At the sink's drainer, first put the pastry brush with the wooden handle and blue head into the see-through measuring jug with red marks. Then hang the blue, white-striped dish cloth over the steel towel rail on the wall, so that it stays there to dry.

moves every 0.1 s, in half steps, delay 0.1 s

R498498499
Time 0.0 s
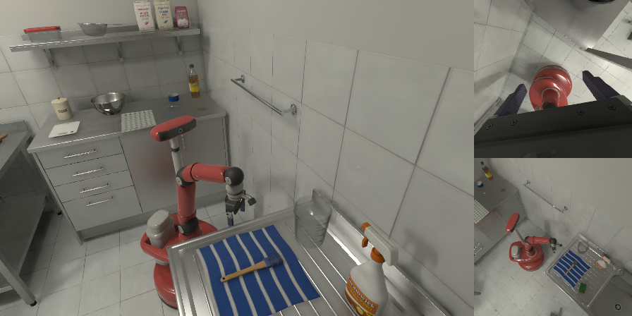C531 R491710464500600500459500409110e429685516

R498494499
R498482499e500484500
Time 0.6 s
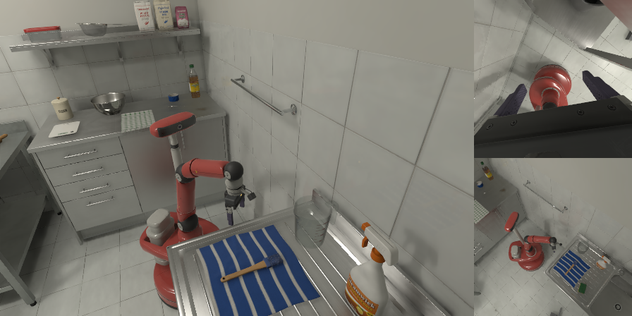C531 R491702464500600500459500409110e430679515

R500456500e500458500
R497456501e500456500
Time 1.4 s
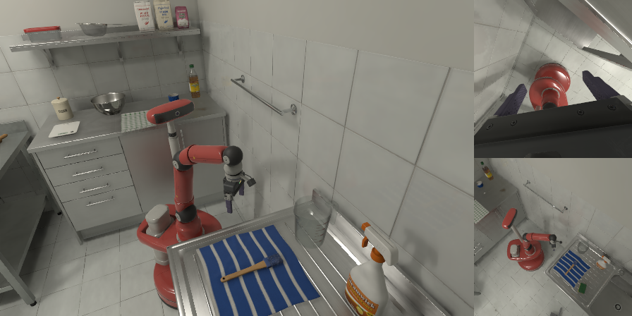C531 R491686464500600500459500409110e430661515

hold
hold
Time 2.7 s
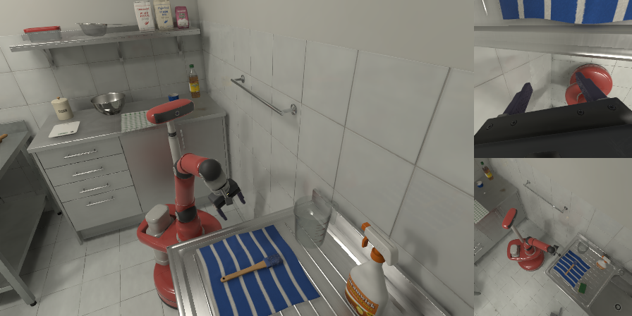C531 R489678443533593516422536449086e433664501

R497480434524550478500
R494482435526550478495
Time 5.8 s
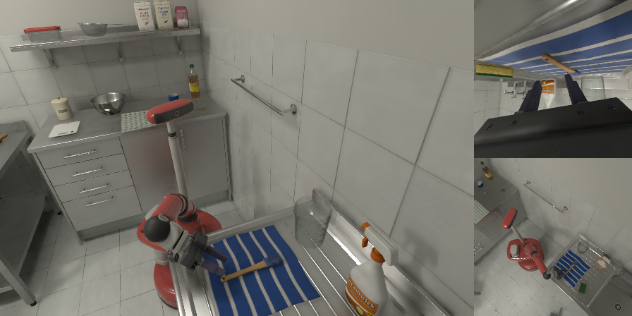C531 R483674377582555482508521598046e428684464

R516532498512502507500
R513534499512502507500
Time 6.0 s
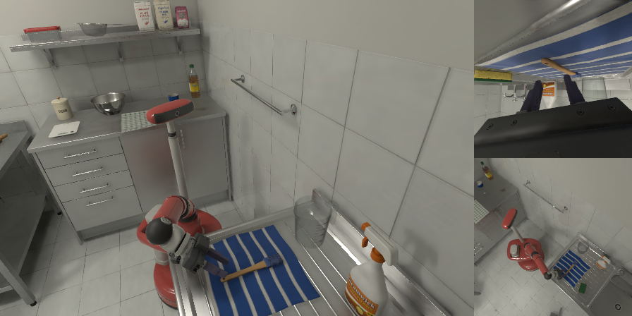C531 R485677377581557484508517598043e428686462

R509528499511500505500
R504520502507500503500
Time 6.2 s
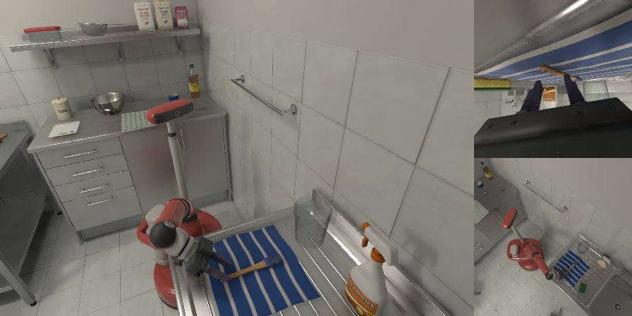C531 R486680376579560486508513599043e430688460

R501512503504500502500
R500504504502500501500
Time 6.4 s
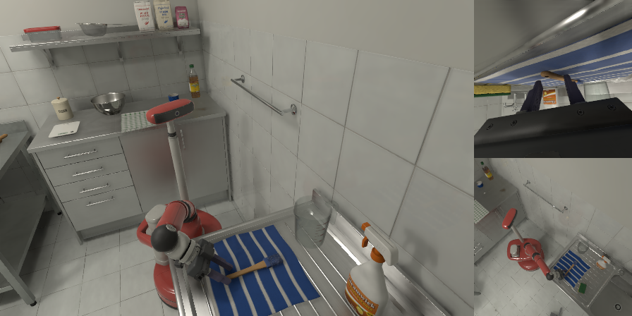C531 R486683376578561488508510599043e430690459

hold
hold
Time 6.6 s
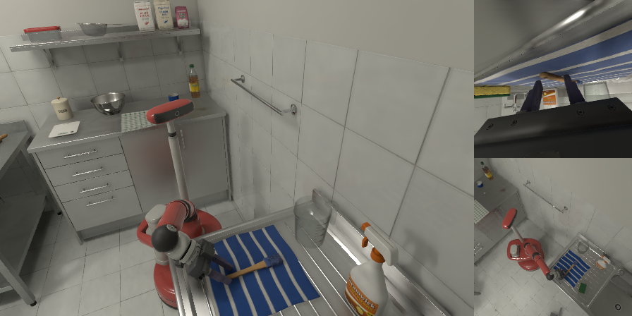C531 R487683376578561488508509599043e430689459

hold
R498498504500500500460
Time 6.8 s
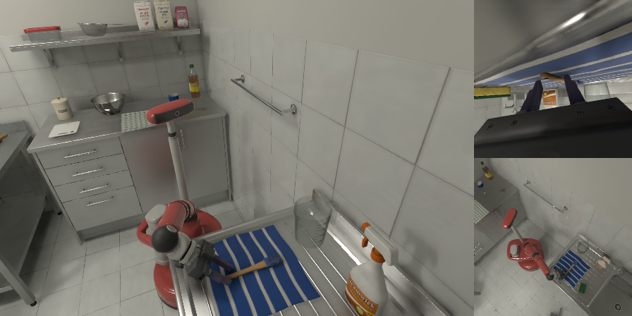C531 R486683376578561488508509599043e430690459

R498498504500500500460
R498498504500500500465
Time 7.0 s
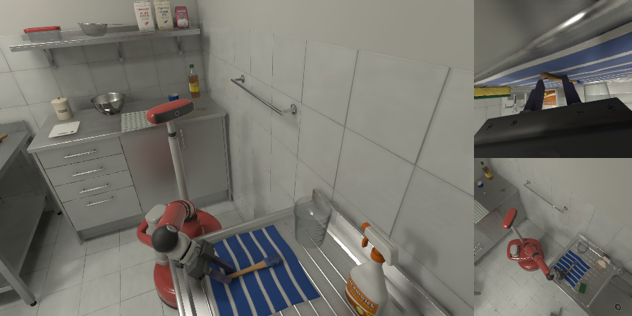C531 R486683376578561488508509599027e430690459

hold
hold
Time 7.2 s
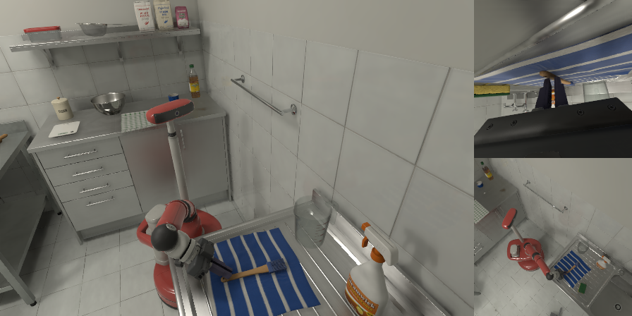C531 R486682377578561488508510599000e430689459

hold
R500504500
hold
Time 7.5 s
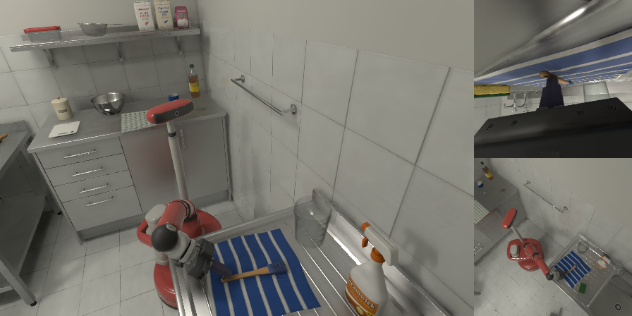C531 R486682377579561488508510599000e430690459

hold
R501498498503504499538
R502492494505510498500
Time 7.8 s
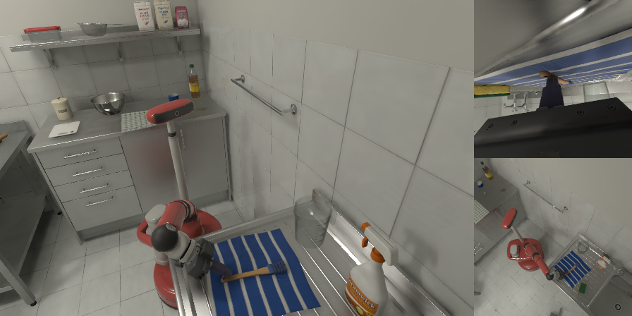C531 R486682377579561488508510599000e430690459

R502490494507514499500
R503490497508514497500
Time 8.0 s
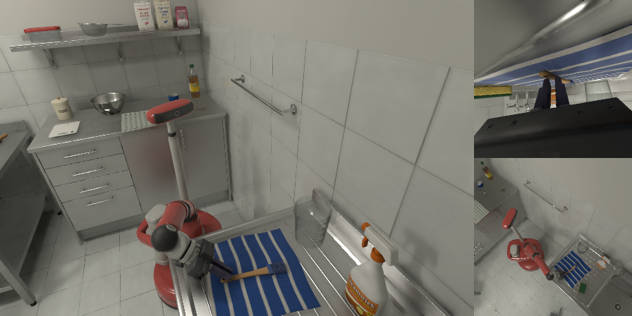C531 R487682376579560487511507599017e430690458

R501494498505510498500
hold
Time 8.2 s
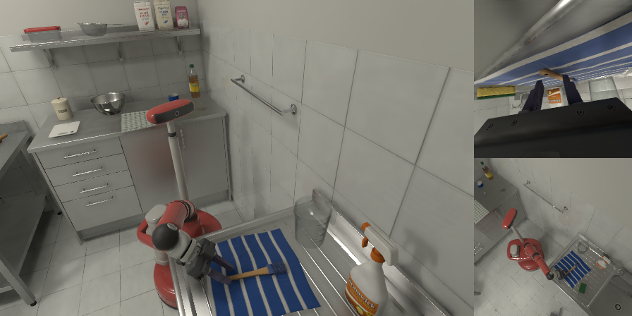C531 R487681375578560484516504599038e430689459

hold
hold
